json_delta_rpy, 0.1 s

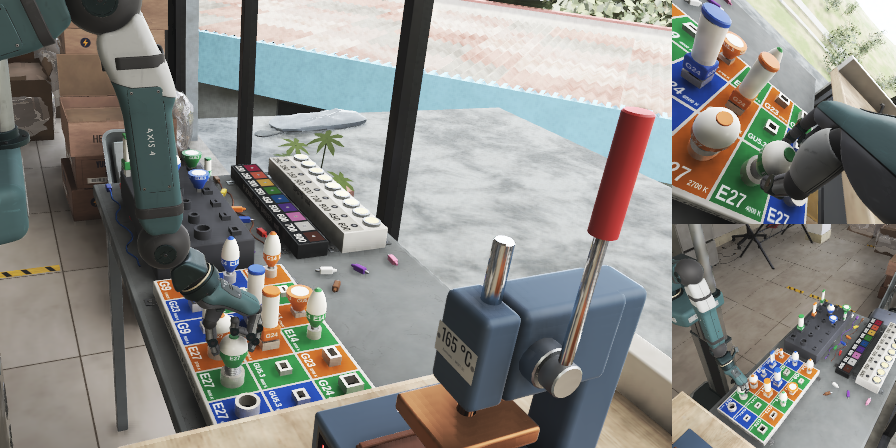R 120 495 105, 0 0 -100, 14 99 0, 28, tips 14 17 124, 15 74 125, 6 45 62. Base. Camera 1020 198 787, -81 41 -42, 41 90 10

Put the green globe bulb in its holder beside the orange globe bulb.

{"arm": {"grip": 0.33, "thumb": {"thumb_x": 0.0, "thumb_y": -7.0, "thumb_z": 0.0}, "index": {"index_x": 0.0, "index_y": 7.0, "index_z": 0.0}}}
